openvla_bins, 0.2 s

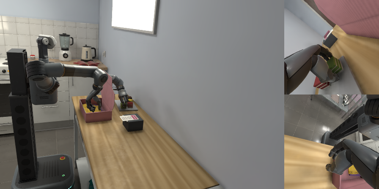R -298 93 1313, 29 88 37, -96 24 17, 26, tips 17 25 123, 25 68 124, 6 68 124, -15 69 121. L -153 90 1695, 20 98 10, -31 -4 95, 56, tips 16 -11 124, 27 -83 125, 6 -83 124, -13 -40 66. Base. Camera 1478, 9 -94 -32

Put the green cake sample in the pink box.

128 128 128 128 128 128 69 128 128 128 128 128 128 128 128 128 128 128 128 128 128 128 128 128 128 124 128 127 128 128 129 128 128 130 128 128 128 128 128 128 128
